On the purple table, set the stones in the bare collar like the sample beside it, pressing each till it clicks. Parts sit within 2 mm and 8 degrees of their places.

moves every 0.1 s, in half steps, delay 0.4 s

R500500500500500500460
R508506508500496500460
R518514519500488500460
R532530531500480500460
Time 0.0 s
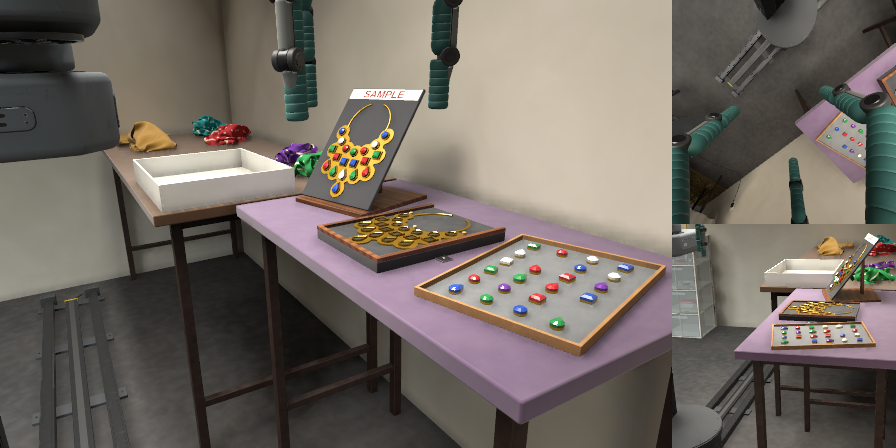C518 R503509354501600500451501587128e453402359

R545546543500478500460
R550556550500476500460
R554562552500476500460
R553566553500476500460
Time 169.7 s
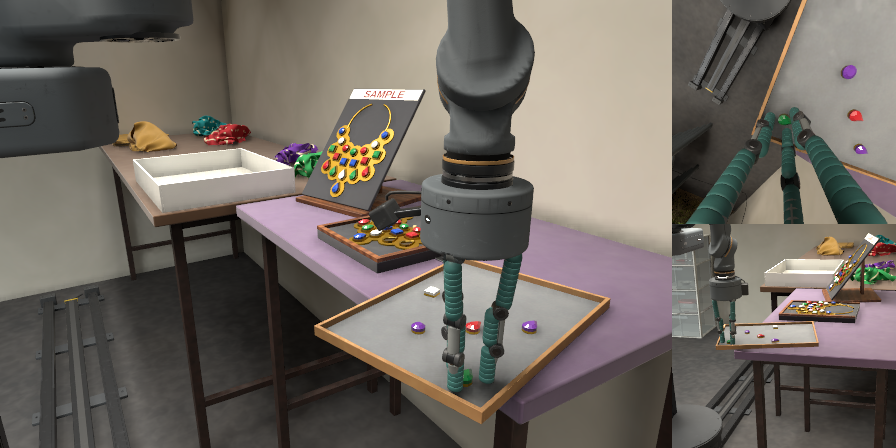C518 R532576364500600500467500594028e516445369

R500500500500500500492
hold
hold
hold
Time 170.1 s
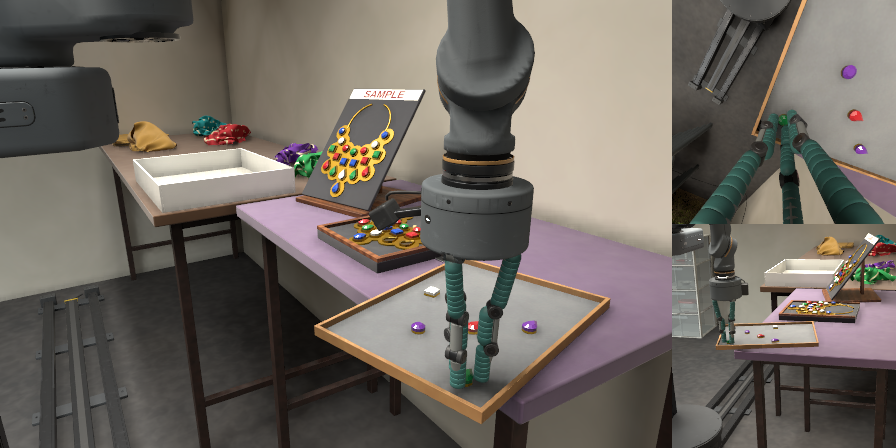C518 R532576364500600500467500594017e516445369

R498476504
R499454508
R498450525499504502500
R495460546499506502500
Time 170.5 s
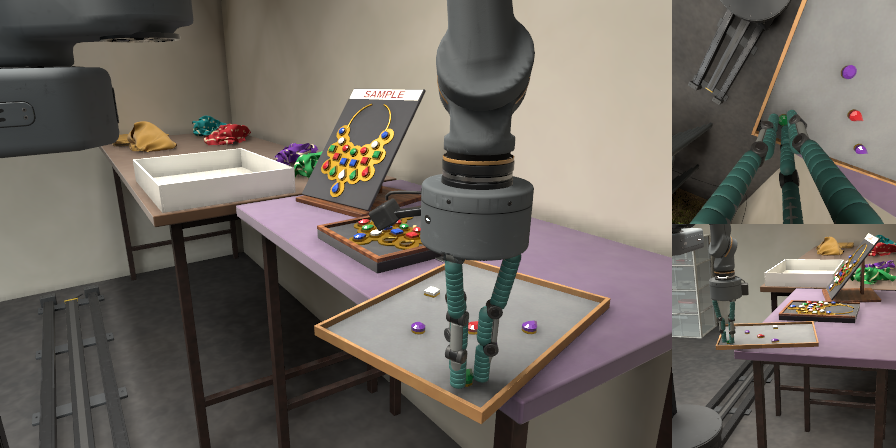C518 R532576364500600500467500594016e516445369

R494472574500508500500
R490482594500508500500
R489490600499508502500
R491498601499510502500
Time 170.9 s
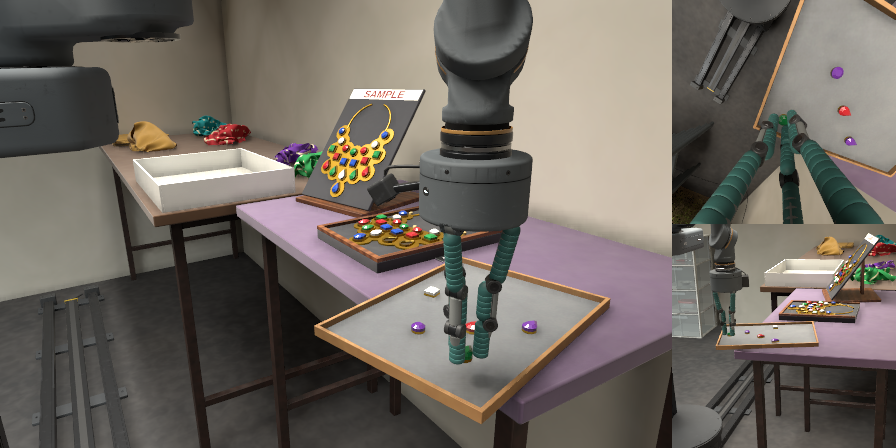C518 R531567368500600499469501595016e513436374

R490502603500510500500
R490502603500510500500
R489500600500510500500
R489500600502510501500
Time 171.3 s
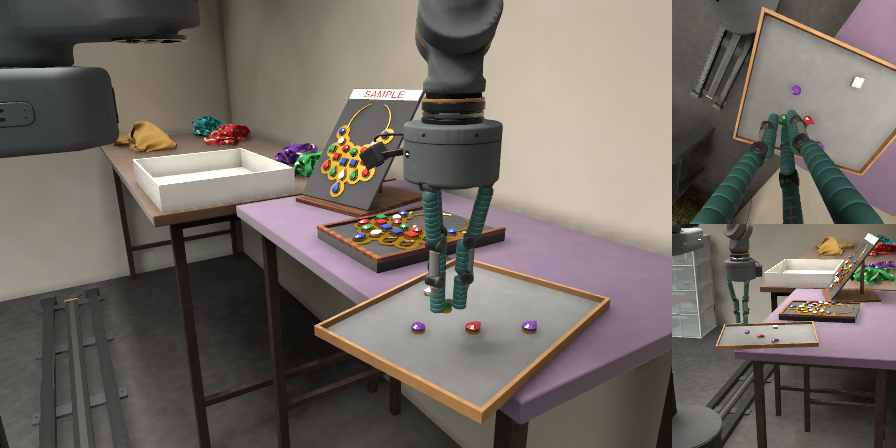C518 R530564387500600499474501597016e512433392

R491500601503508499500
R490500603501508498500
R490500603500510500500
R490502603500510500500
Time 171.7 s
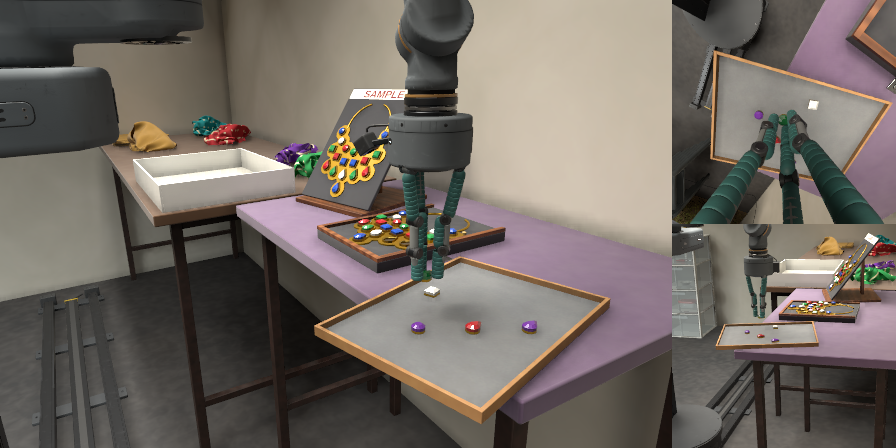C518 R528564410500600499482501598016e510434411

R491502601500508500500
R491500601501508498500
R491500601501510498500
R492500599500510500500
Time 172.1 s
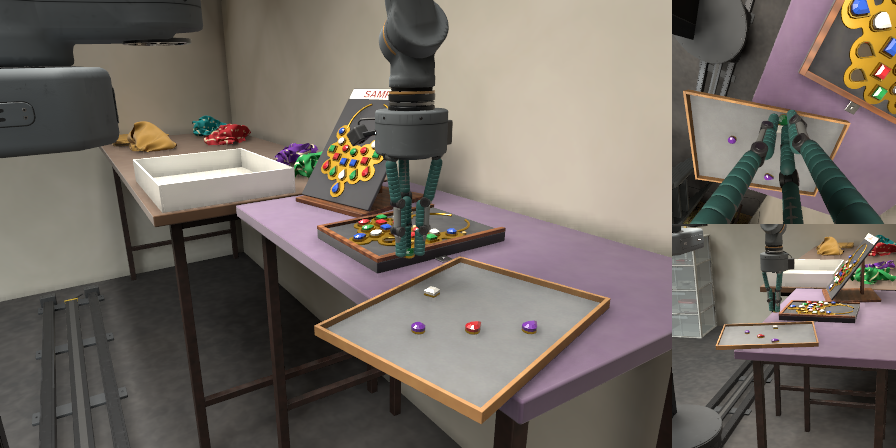C518 R526564432500600499489501599016e506435429

R493504582502508501500
R493506560503508499500
R498510534503508499500
R499512517500506500500
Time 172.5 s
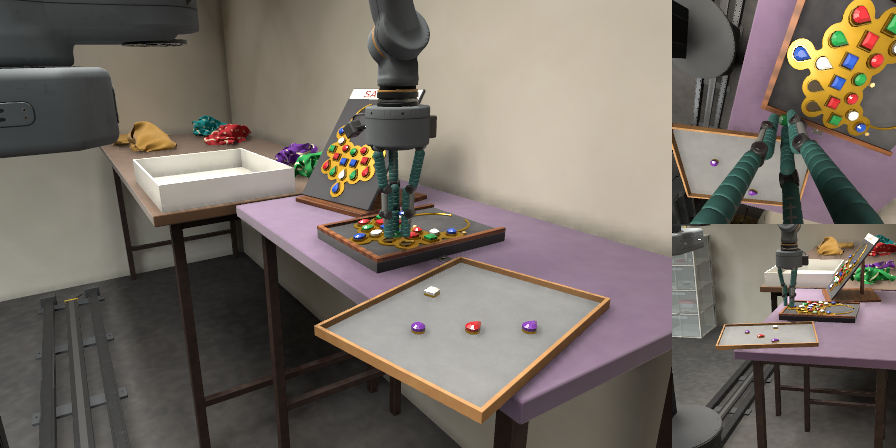C518 R524564454500600498496502600016e500438444

R502516505500504500500
R500516500
R500510500
hold
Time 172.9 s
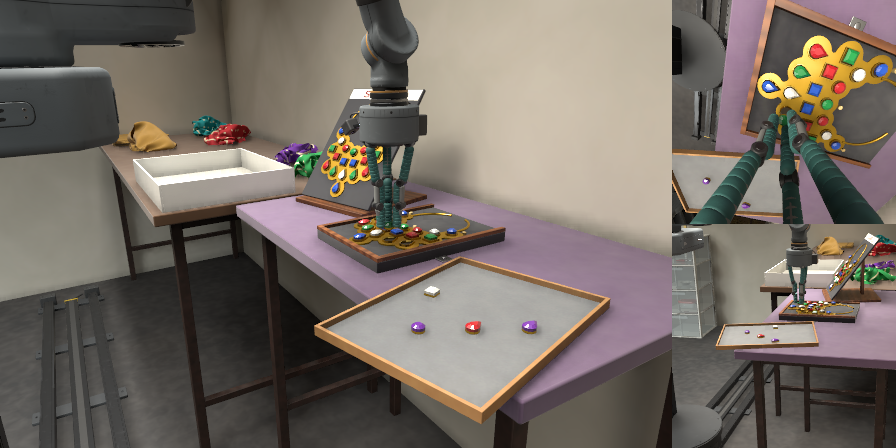C518 R522565465500600499501501600016e498440450

R500500500
hold
hold
R501506498500498500500
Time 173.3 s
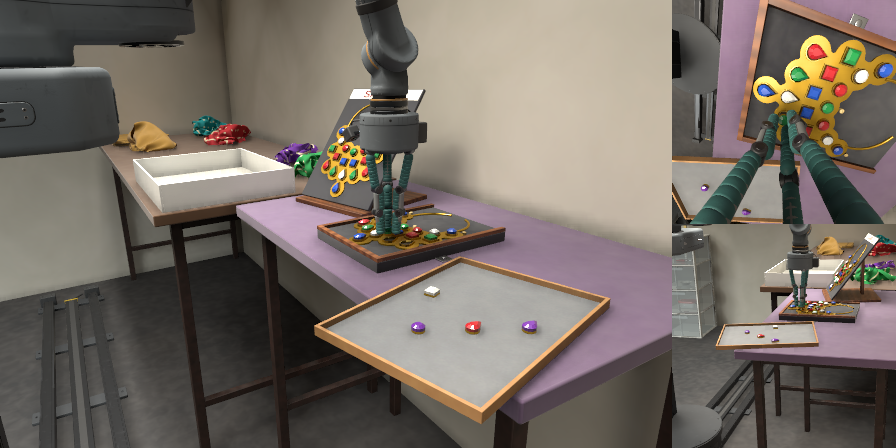C518 R522568466500600499503501600016e498443451

R501512498
R503514499
R502516501
R500518500
R500520500
R500520500
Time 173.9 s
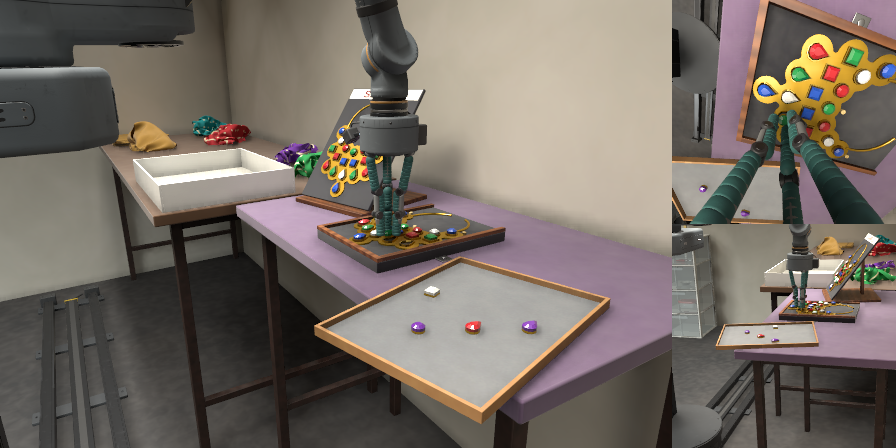C518 R523570465500600499502501600016e499444451

hold
hold
R500510500500500500508
R500502500500500500510
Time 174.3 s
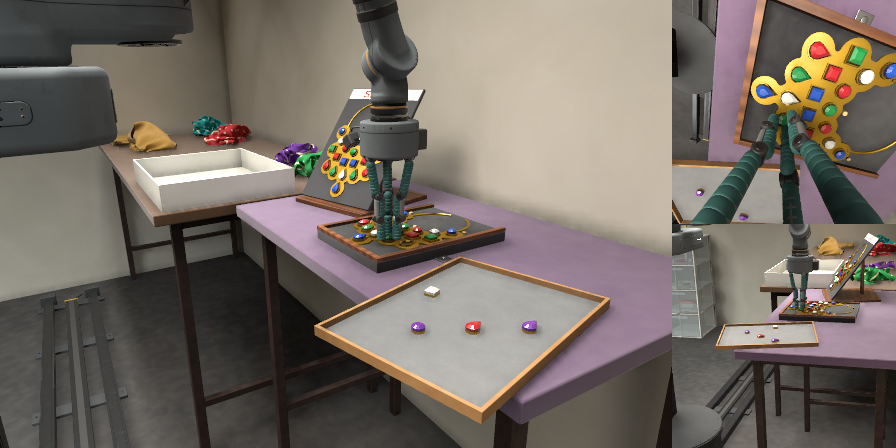C518 R523571465501600500502500600016e500446451

R500500500499500502506
hold
hold
hold
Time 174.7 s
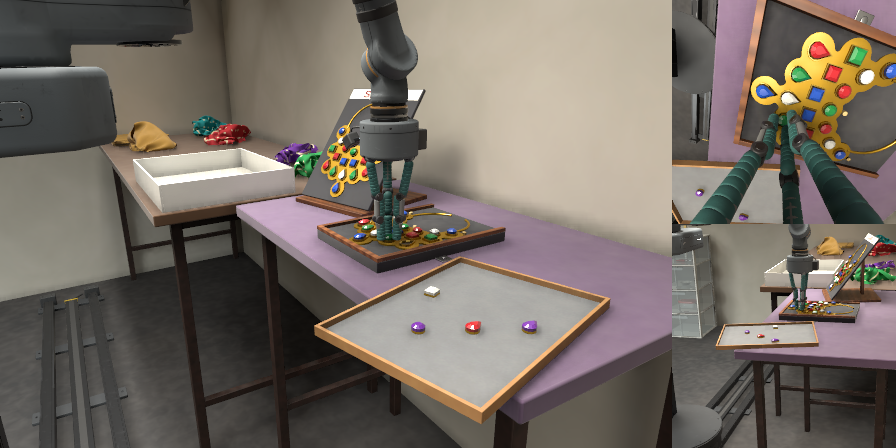C518 R523571465501600500502500600017e500445451

hold
R499490497
R501480492500500500505
R507476473500498500500
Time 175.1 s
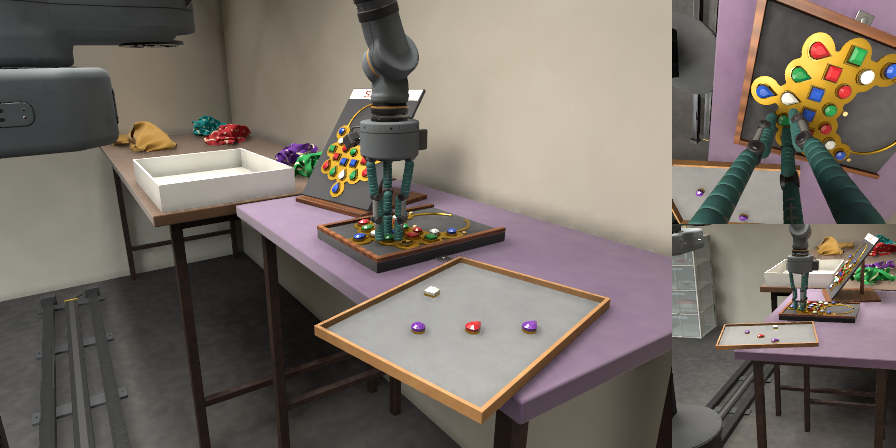C518 R523571465500600499502501600023e500445451

R513480451500496500500
R519486425500496500500
R523492406500496500500
R526496396500496500500
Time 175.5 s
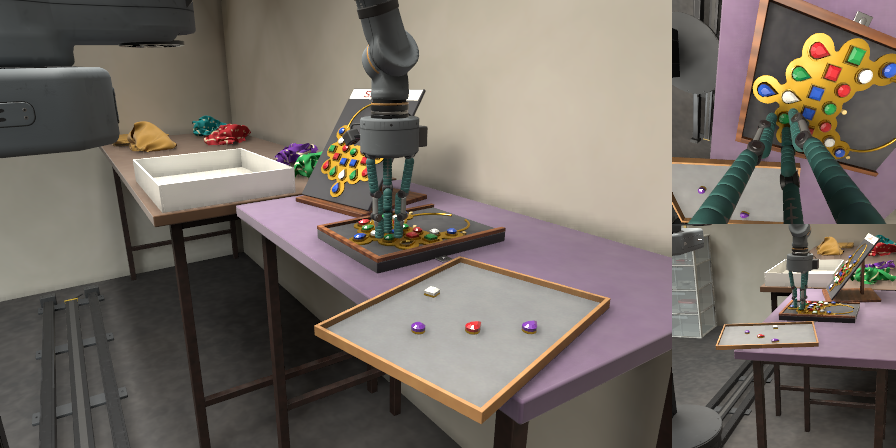C518 R523569465500600499502501600023e499443450

R526500394500496500500
R526500396500494500500
R526500396
R526504396499496502500
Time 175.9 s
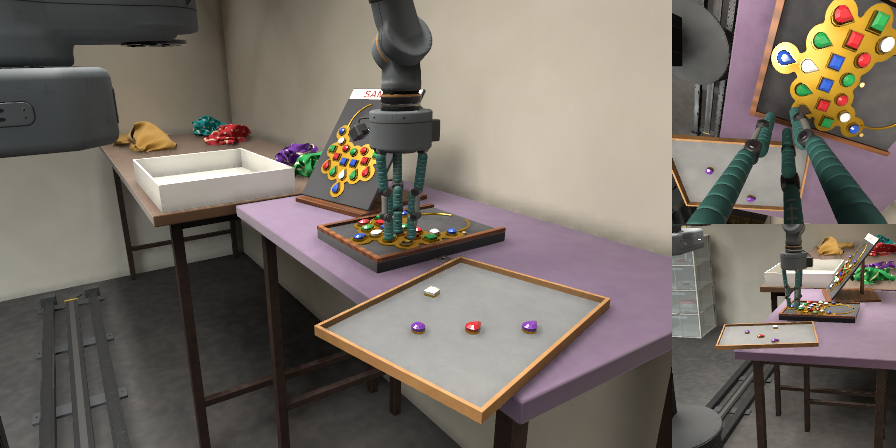C518 R527566447500600499499501600028e505438435

R524508395499496502500
R526514394500496500500
R527518396500496500500
R523520407500494500500
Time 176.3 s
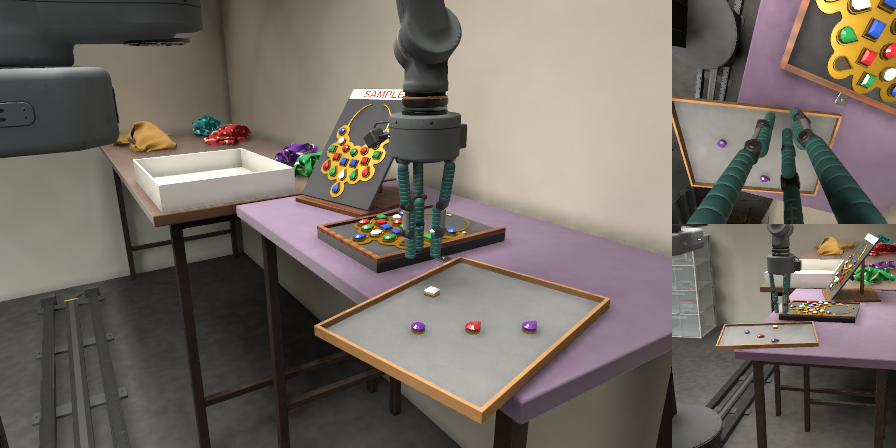C518 R533566424501600500495500600028e511438417

R518518423
R512514446498496499500
R510508467498496499500
R505504485
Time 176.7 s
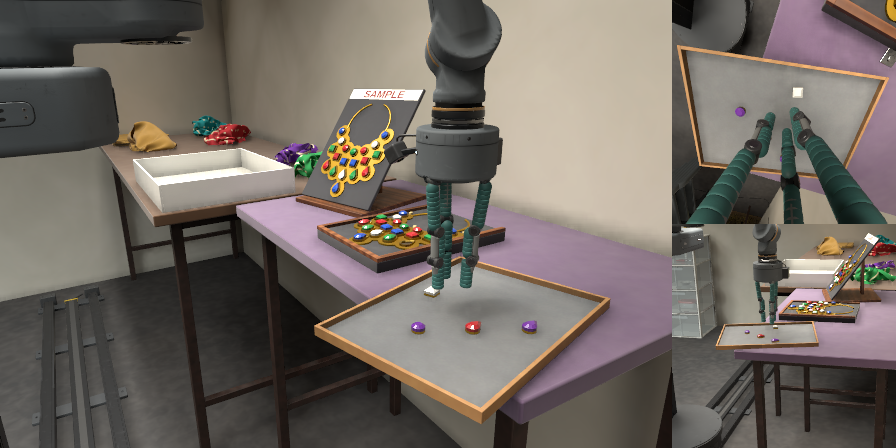C518 R538569401499600500492500600028e516441399

R501500492
hold
hold
hold
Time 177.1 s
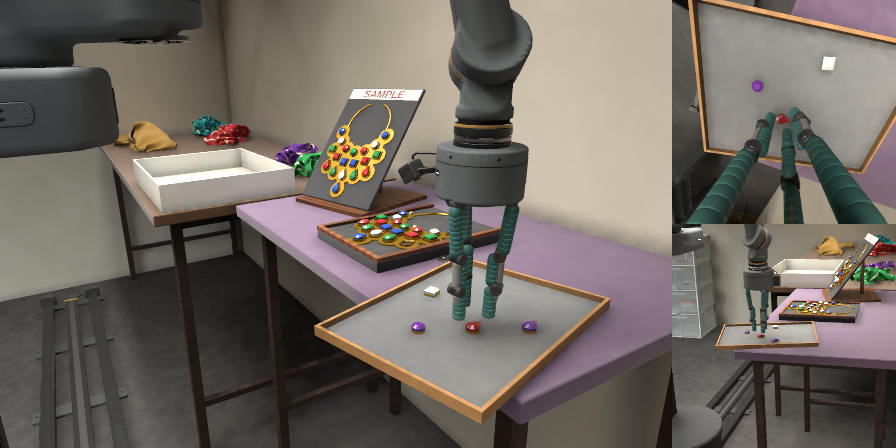C518 R541572391500600500489500599028e518444393

hold
hold
R500512500
R501522498
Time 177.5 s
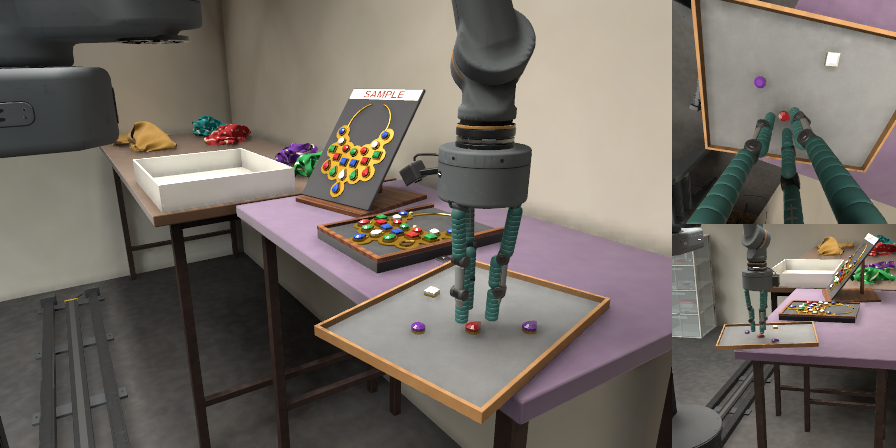C518 R541572390500600499489501599028e518444392

R501522498
R501514498
hold
hold
R500500500500500500483
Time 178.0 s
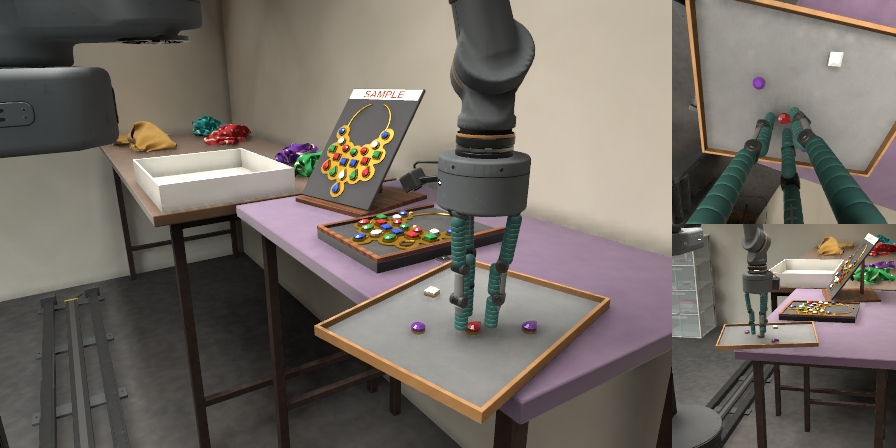C518 R541575390500600499489501599028e518446392

hold
hold
hold
hold
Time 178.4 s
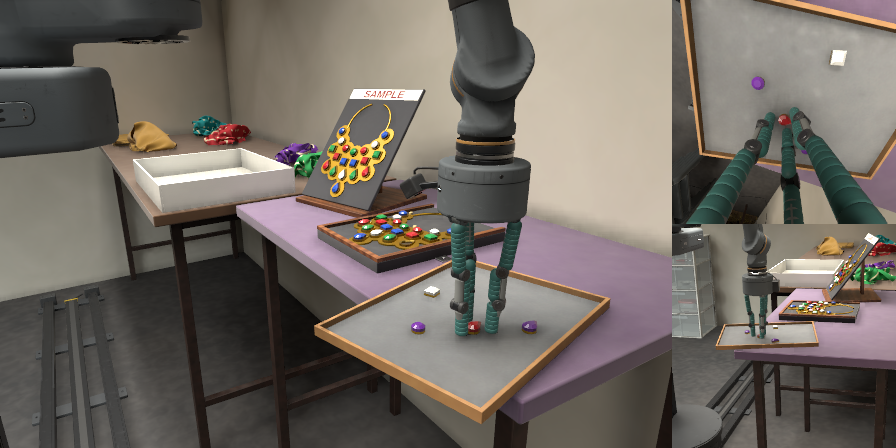C518 R541576390500600499489501599027e519447392

hold
R500500500500500500493
hold
hold
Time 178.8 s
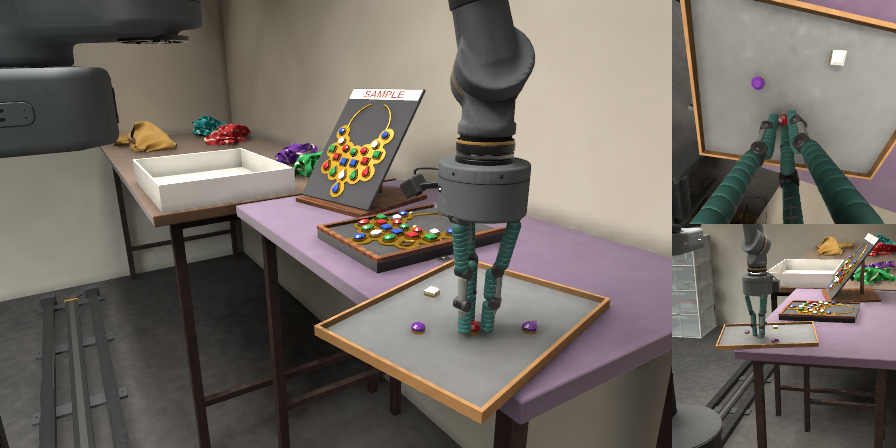C518 R541576390500600499489501599017e519447392

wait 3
R500478504
R499454508
R495450526500502500500
R491458546
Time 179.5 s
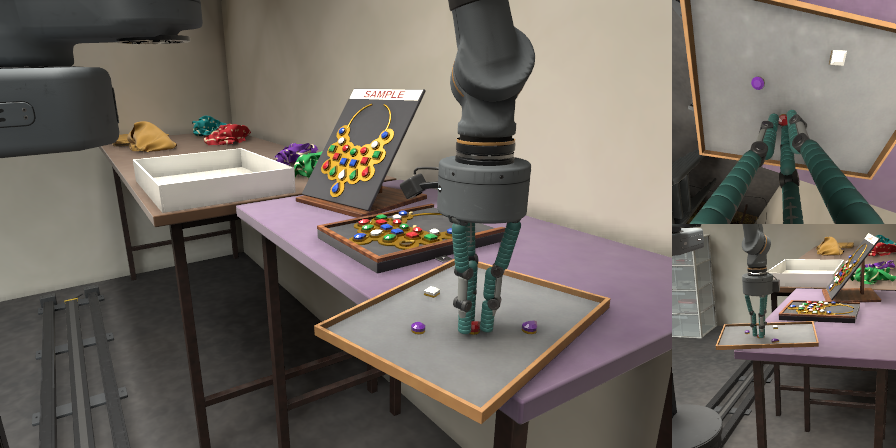C518 R541576390500600499489501599017e519447392

R489472576499504502500
R487482597
R483492604500504500500
R482498603500504500500
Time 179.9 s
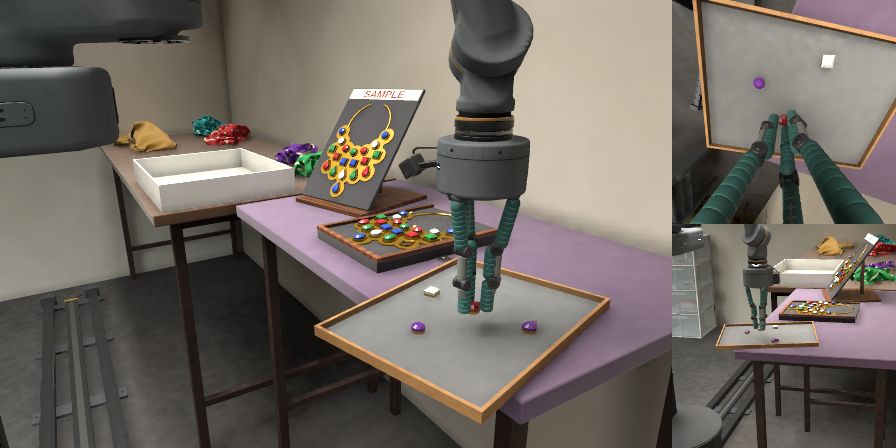C518 R540567394500600500490500599017e515439396

R482500603500504500500
R483500604500504500500
R483502604500504500500
R483502604502504501500
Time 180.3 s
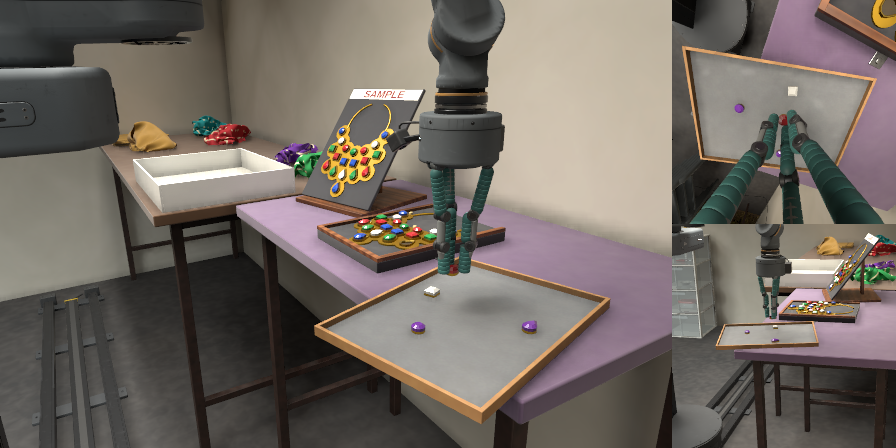C518 R537564414500600499493501600017e512437414

R483500604503504499500
R485500600501504498500
R486504583500504500500
R491508561500504500500
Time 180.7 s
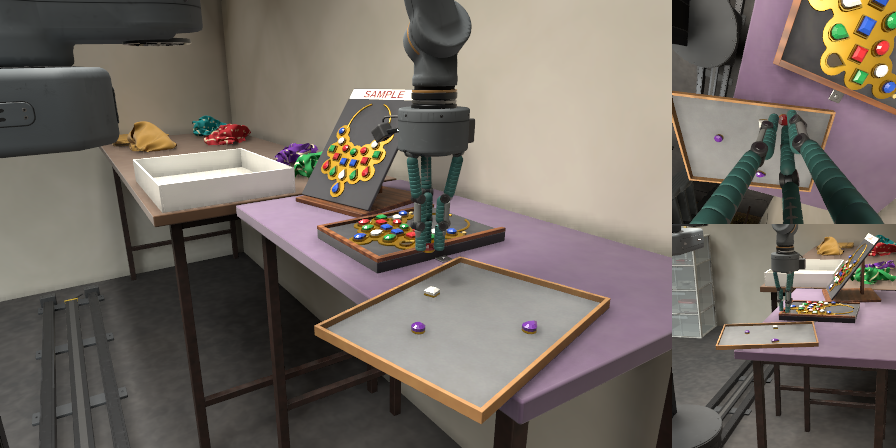C518 R533564437500600499496501600017e507438431

R496510535
R497512516502502501500
R499514506
R501516503
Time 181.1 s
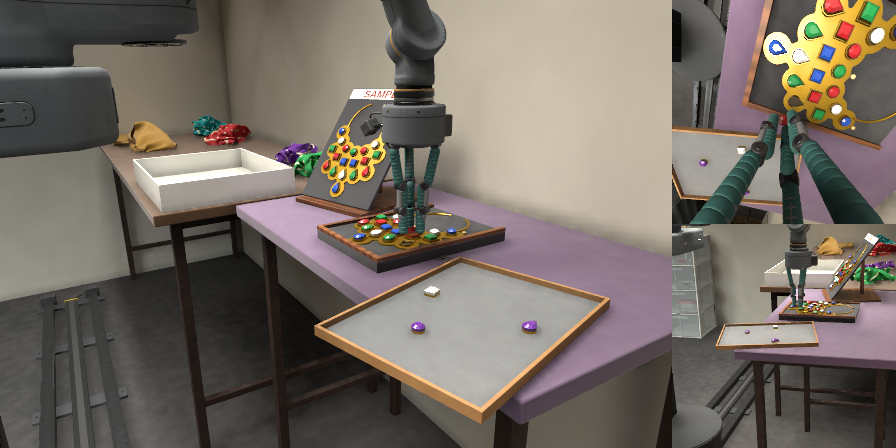C518 R530564455500600499498501600017e503440441

hold
hold
hold
hold
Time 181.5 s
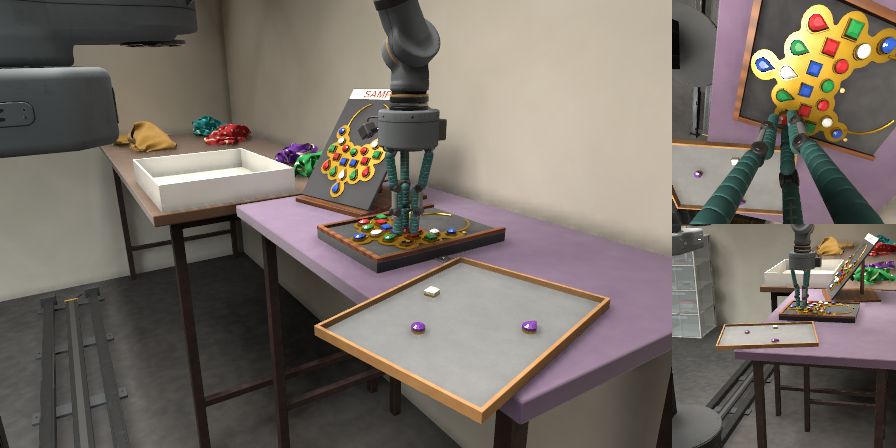C518 R530567460499600499500501600017e503444445

R501506498498500499500
R501514498
R501516498
R501516498
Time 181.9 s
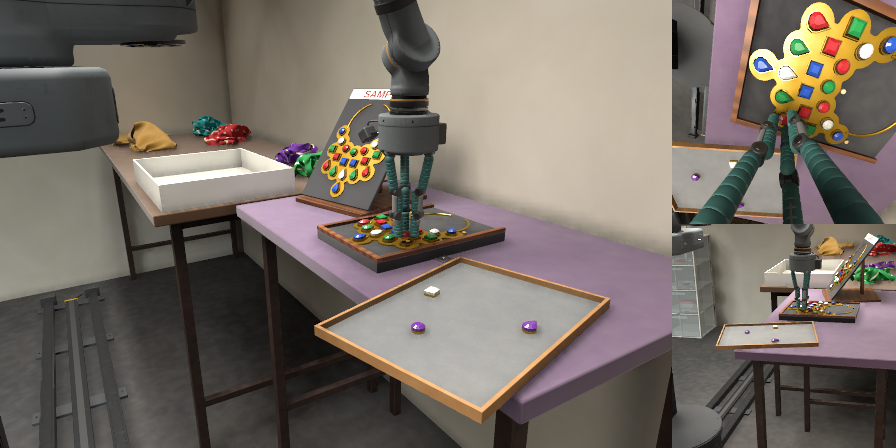C518 R530568460499600499500501600017e503444445

R502518501
R500520500
R500520500
hold
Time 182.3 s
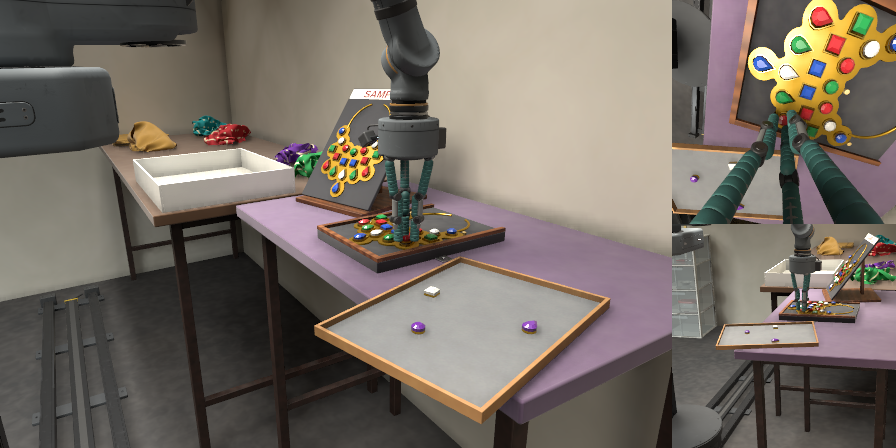C518 R530571460499600499500501600016e503446446

hold
R500510500500500500508
R500502500500500500510
R500500500499500502506
